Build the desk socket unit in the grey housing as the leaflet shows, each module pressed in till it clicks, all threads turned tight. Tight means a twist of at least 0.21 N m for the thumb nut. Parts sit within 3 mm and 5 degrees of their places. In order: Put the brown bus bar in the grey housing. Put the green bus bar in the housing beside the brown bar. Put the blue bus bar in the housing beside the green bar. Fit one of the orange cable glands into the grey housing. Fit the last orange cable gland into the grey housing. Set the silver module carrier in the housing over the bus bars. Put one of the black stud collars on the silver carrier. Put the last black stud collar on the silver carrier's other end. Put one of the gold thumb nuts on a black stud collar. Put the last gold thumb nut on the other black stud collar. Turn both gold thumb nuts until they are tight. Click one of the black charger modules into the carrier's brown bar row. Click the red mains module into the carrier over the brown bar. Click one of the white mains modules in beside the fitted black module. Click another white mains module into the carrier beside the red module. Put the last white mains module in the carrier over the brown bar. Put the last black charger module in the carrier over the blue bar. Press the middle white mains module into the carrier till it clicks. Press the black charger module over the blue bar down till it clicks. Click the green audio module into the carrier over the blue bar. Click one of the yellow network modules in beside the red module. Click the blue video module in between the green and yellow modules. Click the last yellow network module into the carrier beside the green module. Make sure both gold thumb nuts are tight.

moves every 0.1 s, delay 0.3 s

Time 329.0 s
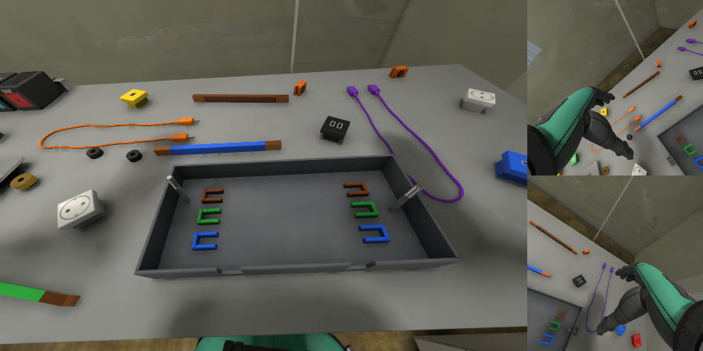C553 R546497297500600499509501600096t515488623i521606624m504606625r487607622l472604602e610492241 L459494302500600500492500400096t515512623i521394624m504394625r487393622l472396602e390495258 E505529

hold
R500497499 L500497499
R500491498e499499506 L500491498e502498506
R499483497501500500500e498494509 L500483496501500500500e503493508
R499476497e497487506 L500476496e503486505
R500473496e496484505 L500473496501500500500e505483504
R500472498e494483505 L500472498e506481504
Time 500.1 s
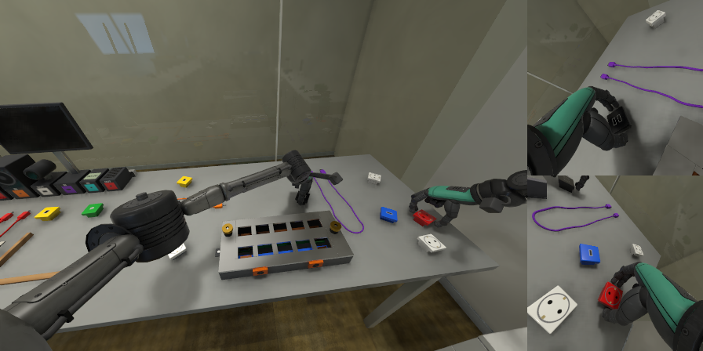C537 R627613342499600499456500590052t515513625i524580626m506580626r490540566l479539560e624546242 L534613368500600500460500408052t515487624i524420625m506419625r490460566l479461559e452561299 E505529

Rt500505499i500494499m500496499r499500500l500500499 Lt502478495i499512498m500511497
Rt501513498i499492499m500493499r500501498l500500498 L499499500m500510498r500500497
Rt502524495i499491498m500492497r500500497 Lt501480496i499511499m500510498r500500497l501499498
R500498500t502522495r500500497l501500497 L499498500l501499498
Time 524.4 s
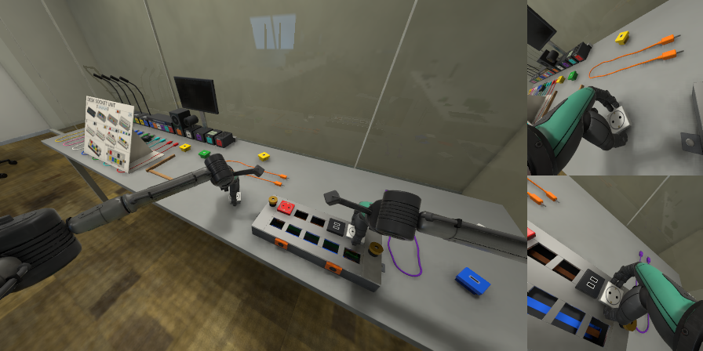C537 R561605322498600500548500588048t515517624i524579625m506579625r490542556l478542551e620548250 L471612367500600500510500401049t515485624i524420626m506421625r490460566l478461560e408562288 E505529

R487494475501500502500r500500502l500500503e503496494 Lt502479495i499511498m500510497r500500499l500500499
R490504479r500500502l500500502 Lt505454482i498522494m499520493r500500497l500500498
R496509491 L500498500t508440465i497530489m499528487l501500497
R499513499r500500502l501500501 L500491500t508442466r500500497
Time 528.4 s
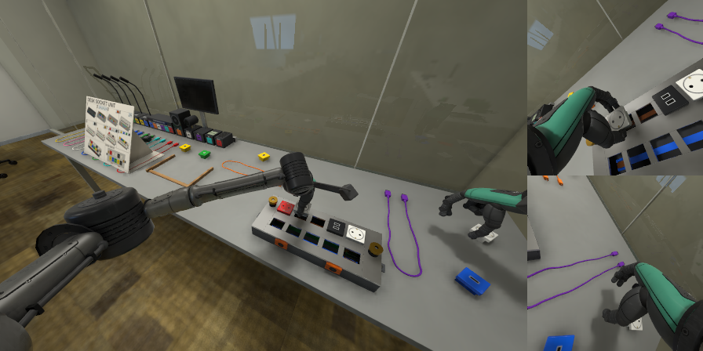C537 R629596324499600499486501599055t515512624i524582625m507582625r490540566l478539559e628536217 L527599342497600502458501409040t516480624i524425626m507425625r490456556l478458550e436560299 E505529

R539513504500490499500
R524515502500494499500e493506529
R512509500500497499500
hold
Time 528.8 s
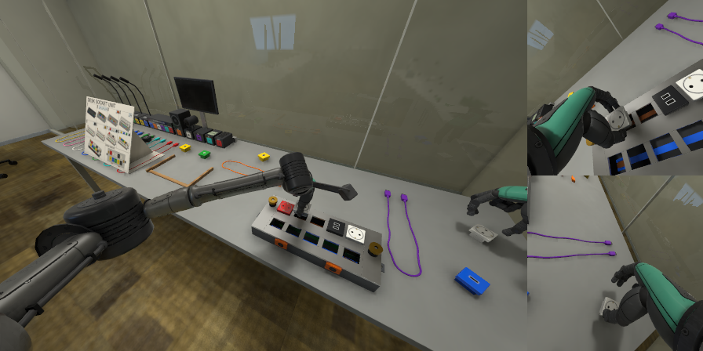C537 R653599327498600500465500594055t515512624i524582625m507582625r490540566l478539559e627541232 L527599342497600502458501409040t516480624i524425626m507425625r490456556l478458550e435560299 E505529

hold
R500500500
hold
hold
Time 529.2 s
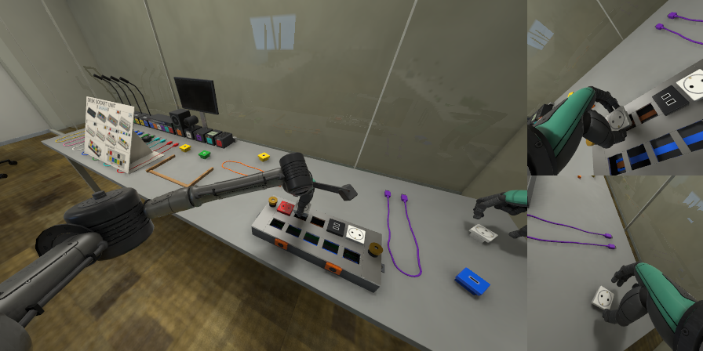C537 R659603327499600500459500591055t515512624i524582625m507582625r490540566l478539559e625543240 L527599342497600502458501409040t516480624i524425626m507425625r490456556l478458550e435560299 E505529

hold
L499499499
L499498498
L499499498
hold
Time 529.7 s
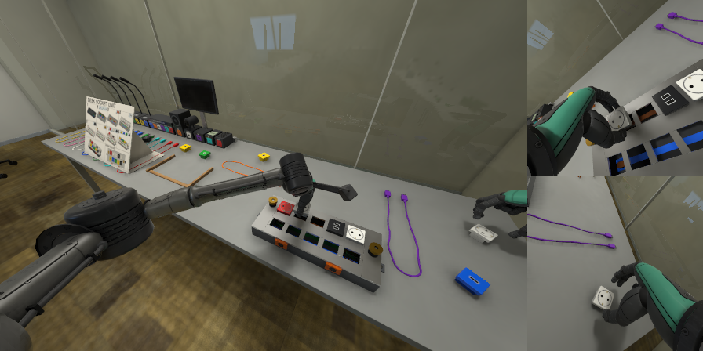C537 R659603327499600500459500591055t515512624i524582625m507582625r490540566l478539559e625543240 L527599342497600502458501409040t516480624i524425626m507425625r490456556l478458550e435560299 E505529

hold
hold
L501504500500504500500
L501508500499507501500
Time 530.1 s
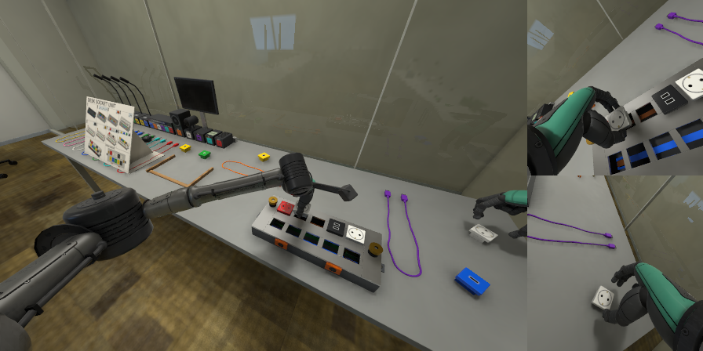C537 R659603327499600500459500591055t515512624i524582625m507582625r490540566l478539559e625543240 L527599342497600502458501409040t516480624i524425626m507425625r490456556l478458550e435560299 E505529

L501510500
L500510500
L500510500
L500509500
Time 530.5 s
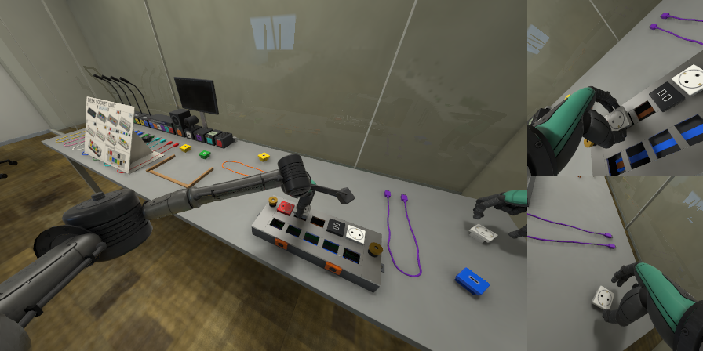C537 R659603327499600500459500591055t515512624i524582625m507582625r490540566l478539559e625543240 L527601342496600501453499412040t516480624i524425626m507425625r490456556l478458550e435560299 E505529

hold
hold
hold
R499509501 L499500500t501479495i498510498m500510497
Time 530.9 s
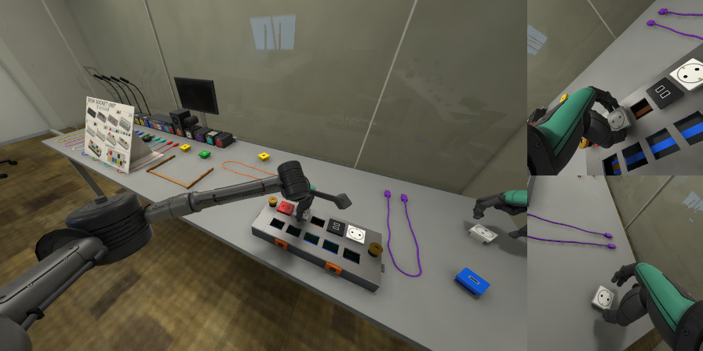C537 R659603327499600500459500591055t515512624i524582625m507582625r490540566l478539559e625543240 L528605342496600501453499412040t516480624i524425626m507425625r490456556l478458550e435562298 E505529

R499518501 L499501500t500491498i499504499m500504499
R500521501 Lt500501500i500499500m500499500
R501517500 Lt500501500
R499513500 Lt500501500i500498500m500498500
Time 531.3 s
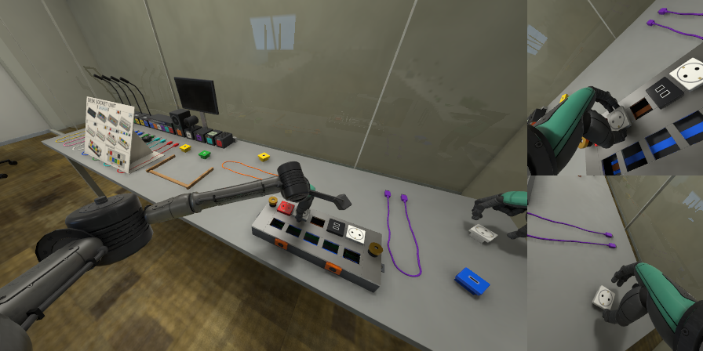C537 R659606328499600500459500591055t515512624i524582625m507582625r490540566l478539559e625543240 L527605342496600501453499412040t516480624i524425626m507425625r490456556l478458550e435562298 E505529

R500508500t500503500i500497500m500498500 Lt500501500i500497500m500498500
R500505500t500508500i500492500m500492500 L500499500t500503500i500495500m500496500
Rt501501500i500499500m500499500 L500497500i500495500m500498500
Rt501517498i499492499m499492499r500500499l501501499 L500489500
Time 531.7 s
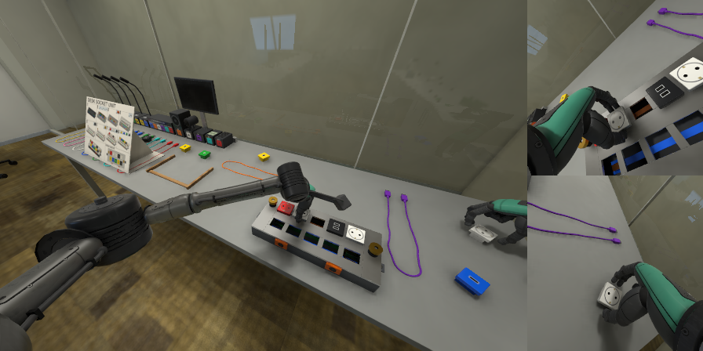C537 R659612328499600500459500591055t515512624i524582625m507582625r490540566l478539559e624546242 L527605342497600501453500412044t516483624i524424625m507423625r490456556l478458550e435562298 E505529

Rt500501500i500497500m500498500r500500501l501500500 L499483498i500501500r500502503l500502503
Rt500499500i500495500m500496500 L492486487498500497500r500504504e486496500
Rt502521495i499489498m500490497r500500499l500500499 L486494476496500495500r500501504l501502506e476502495
Rt505546481i498479494m499480492r500500497l500500498 L488503480496500496500r500501503l501501503e480505494
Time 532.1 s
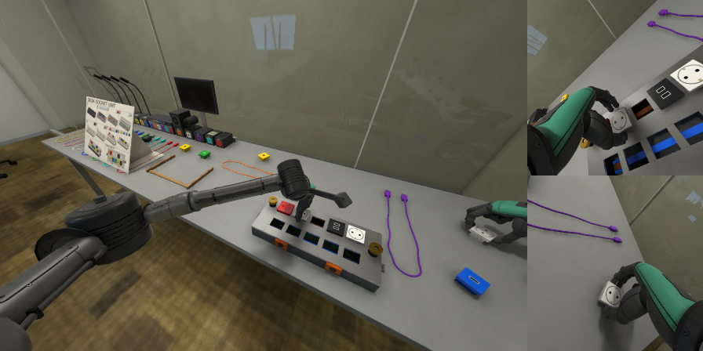C537 R659613328499600500459500591042t515520624i523576625m506576625r490540565l479539559e623547242 L527602342496600501453499412050t515485625i524419625m507421625r490456556l478458551e435562298 E505529

R499498500t509560465i497470489m499472487l501500497 L495508491
R500492500t508558467m499472488r500500497l501501497 L500513498r500500502l500500502
R501484500t508558466i497467488m498470487r500500497 L501513500r500500502
R501479500t507556468i497469489m498471488l500500498 L500513499r500500502
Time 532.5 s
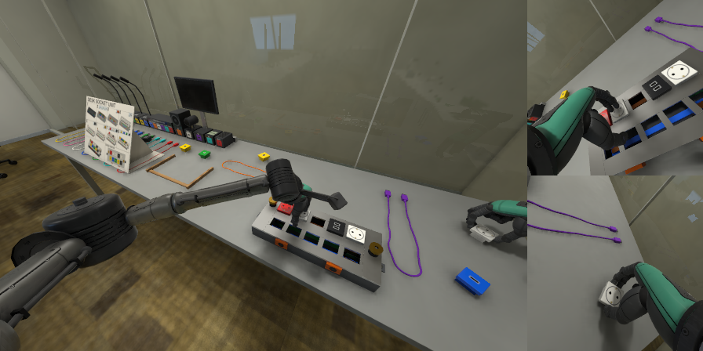C537 R659613328499600500459500591039t515521624i523574625m506574624r490540564l479539558e624547242 L524600335502600498453499412050t516485625i524421625m507421625r490459561l478461556e428562297 E505529

R500481500t506551474i498472491m500474490r500500497l500500498 L499515499r500500502l500500502
R500488501t505545480i500476493m502479492l500500498 L499515499r500500502
R501496502t503538485i499480495m499482494r500501497l500501498 L499516499m500497502r500500502l501500501
Rt502531490i499484497m499486496r500501497l500501498 Li501498501l501500501
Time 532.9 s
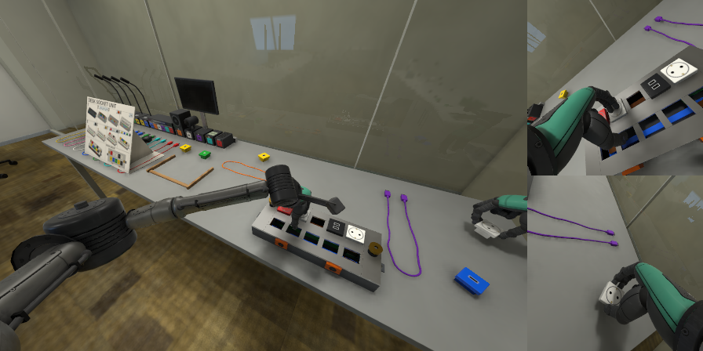C537 R660607328499600500460500591038t515521624i522574625m506574625r490540561l479540555e624545242 L524603336503600499453501412048t516485625i523422625m506423624r490459563l478461558e428563297 E505529

Rt501523494i499489498m499490497l500501498 Lm500496503
Rt501514498i499493499m500493499r500501497l500501498 Li501497501m501495503
Rt501510498i499494499m500495499r500501498l500501498
Rt501517496i499492498m500493498r500502499l500501499 Li501496501m501494503
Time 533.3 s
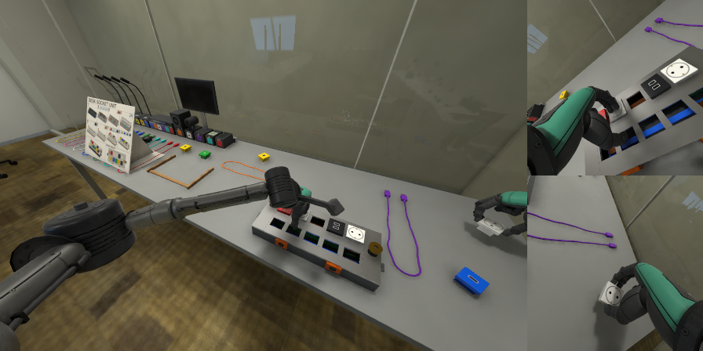C537 R659604328499600500459500591039t515521624i524575625m506575625r490541557l478541552e625544241 L524603336503600500453502412047t516485625i523423625m506424624r490459565l479461559e427564297 E505529

Rt502528492i499487497m500487496r500502501l500500501
R501501502t505542484i498478495m499480493 Lm500493503
R501502503t508558467i497468489m499470486 Li501495501
Rt509558466m498469486l501500500 Lm501492503
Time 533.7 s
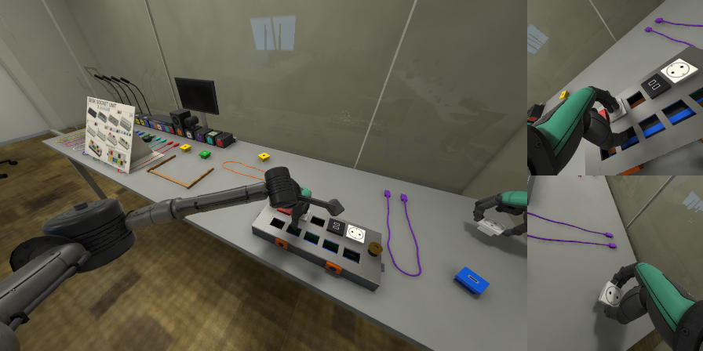C537 R659604328499600500459500591040t515520624i523575625m506575625r490542555l478542550e625544241 L524603336503600501453502412047t516485625i524423625m506423624r490459565l479461560e427564297 E505529

Rt508557468
Rt508552473i496471491m498472489r499500499 Li501495501m501492504
Rt505547479i498475493m507478492l500500499
R495501503499501500500t500540484i499479494m507483494r500501498l500501499 L500510500i501495501m501491504
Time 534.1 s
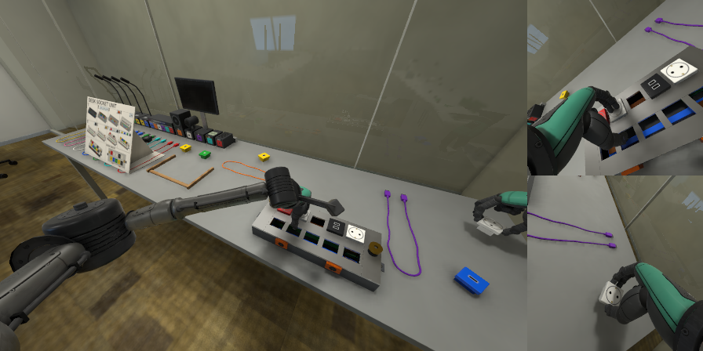C537 R660605328499600500459500591038t514521624i524574625m502574625r490543557l478542551e625544242 L524603336503600501453502412048t516485625i523422625m506423624r490459565l479461560e427564297 E505529

R482499504499504500500t498533489i499483496m503485495r500501498l500501498 L500498500496500503500
R465497504500508500500t497525494i498487498m501489497r500501498 L492485505497499503500i501495500
R447495504501512500500t498516497i498491499m501492498r500501498l500501498 L476473513499497502500i500501500
R435492503501514500500t499509498i499495499m501495499r500501499l500501500 L458469521500495502500t499503500i499500499m500499498e473481498
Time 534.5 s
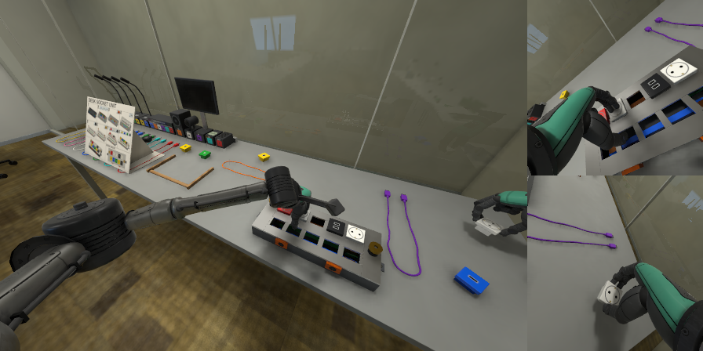C537 R658604329499600499460500592039t517521624i524574625m505574625r490543555l478542550e625544241 L524602336503600500453501412050t516485625i524420626m506422625r490459565l479461560e427563297 E505529

R429491503500515501500t500508498i499497499m501496499r500500501l500499501 L448475525499493501500i499501499m499503497e467483494
R428491504500515501500t501514498i499495499m501494499r500499503l501498503 L444481528499492500500m499504498e466487490
R429493505500515501500t502521496i498491499m500491498 L444484529500492500500t500501500m499503499e467489487
R430493505500515501500t503525494i498489498m500488497 L445484529500492501500
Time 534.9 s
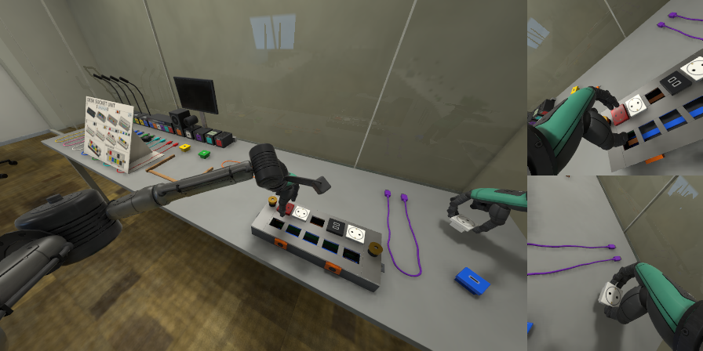C537 R636602330500600500477500597041t513519624i524574625m506575625r490544554l477543549e627540227 L512592341499600499458499409055t515487625i524418626m507415627r490459565l479461560e422558296 E505529

R431493504500515501500i498488498 L445484528500492501500r500501501
R431493504501515500500r500500499 L444484527500492501500
R431493505500516500500e495505533 L444484528500492500500
R431492505500516500500e492505541 L444485529500492500500
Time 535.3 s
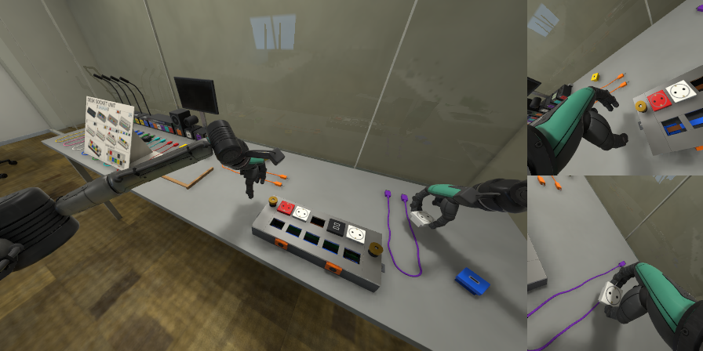C537 R608599331499600500497500600040t514520624i523574626m507575626r490543557l478541551e628539224 L489586352500600498468498405055t515488625i524418625m506418626r490459566l479461560e408554291 E505529

R431491505500516500500e487506549 L444485529500492501500
R431493504500515500500e480509555 L445484528500492501500
R431493505500515500500e472510560 L446484526500493500500
R432496505500515500500e465508561 L452486523501493500500
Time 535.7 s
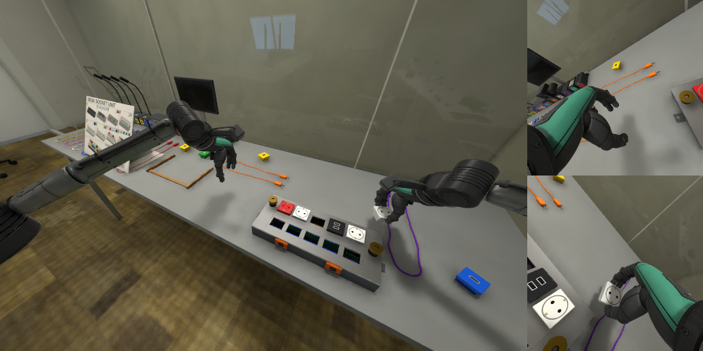C537 R580596333500600500519500598040t514520624i523574626m507575626r490543556l478541551e626541236 L466579364500600498479498402055t515488625i524418625m506418625r490460566l479461560e400550286 E505529

R434501504500515500500e457510559 L463490518501495501500
R444509503500513500500t504523494m499487496l500501499e458511548 L477494512500497501500
R463518502500508500500e469511530 L490496506
R483520501500504500500
